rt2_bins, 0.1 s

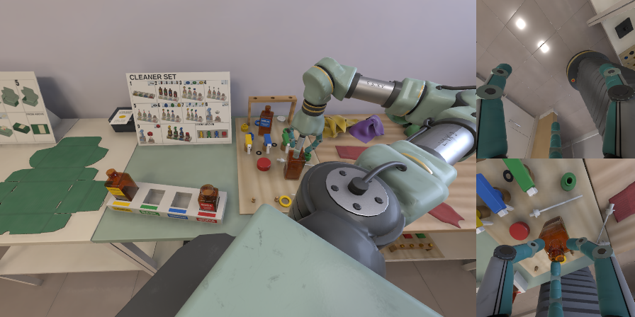R 184 -541 150, 0 1 -100, -94 35 0, 41, tips 0 -28 147, 25 14 147, -24 14 147. L 304 429 277, 0 0 -100, 50 -87 0, 142, tips 0 82 147, 71 -41 147, -71 -41 147. Base. Head -52 47. Camera 71 -63 589, 42 -53 -74, -79 -61 0

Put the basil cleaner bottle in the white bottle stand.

0 128 128 127 128 128 128 183 128 128 128 128 128 128 128 128 128 128 128 128 128 128 128 0 128 128 128 128 128 128 128 128 128 128 128 128 128 128
